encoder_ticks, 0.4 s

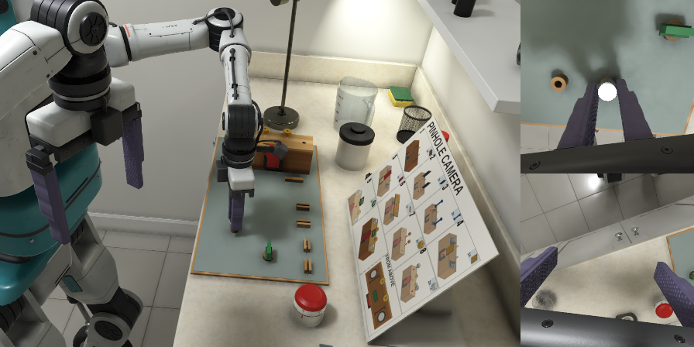R joints 132 48 -87 113 -49 108 -90, 312 -195 332, 0 0 -100, 29 96 0, 128. L joints 98 35 -107 108 93 -77 -85, 428 137 42, 0 0 -100, 41 -91 0, 25. Torso joints 362. Base. Camera 612 -649 789, -14 79 -60, 97 23 8
3548,2597,1054,3338,1488,3278,1019,128,3165,2452,836,3272,3103,1173,1084,25,362,0,0,2048

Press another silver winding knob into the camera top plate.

3548,2597,1055,3339,1488,3278,1019,128,3177,2456,846,3277,3115,1159,1083,0,362,0,0,2048
